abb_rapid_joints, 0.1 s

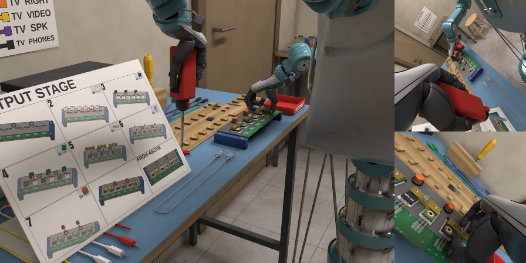R joints 17 34 -44 120 5 -72 45, 419 -147 32, 6 1 -100, 99 16 6, 12, tips 17 28 106, 18 66 108, 6 43 75. L joints 43 101 -42 133 118 -50 -58, 327 303 248, 17 3 -99, -18 98 0, 34, tips 5 -15 123, 25 -62 125, 5 -67 126. Torso joints 343. Base. Camera -214 893 453, 61 -70 -37, -76 -65 -1
T_ROB_R: MoveAbsJ [16.8,33.5,-44.0,119.8,4.6,-72.1,45.0], vmax, fine, tool0;
T_ROB_R: g_MoveTo 11.6;
T_ROB_R: Set_thumb [17.2,28.1,106.4];
T_ROB_R: Set_index [17.6,65.9,107.9];
T_ROB_R: Set_middle [6.2,43.4,74.6];
T_ROB_L: MoveAbsJ [42.6,100.8,-41.9,132.9,118.1,-49.8,-58.3], vmax, fine, tool0;
T_ROB_L: g_MoveTo 34.3;
T_ROB_L: Set_thumb [5.0,-15.0,123.0];
T_ROB_L: Set_index [25.4,-61.5,124.9];
T_ROB_L: Set_middle [5.3,-67.1,125.8];
Set_torso [342.7];
Set_base [0.0,0.0,0.0];

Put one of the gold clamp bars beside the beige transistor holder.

T_ROB_R: g_MoveTo 4.8;
T_ROB_R: Set_thumb [17.2,33.1,106.4];
T_ROB_R: Set_index [17.6,60.8,108.0];
T_ROB_R: Set_middle [6.2,43.5,74.8];
T_ROB_L: MoveAbsJ [42.7,100.8,-41.8,133.0,118.2,-49.9,-58.2], vmax, fine, tool0;
T_ROB_L: g_MoveTo 19.6;
T_ROB_L: Set_thumb [14.8,-56.0,110.8];
T_ROB_L: Set_index [19.5,-37.1,113.4];
T_ROB_L: Set_middle [5.1,-49.4,118.6];
Set_base [-0.1,0.0,0.0];
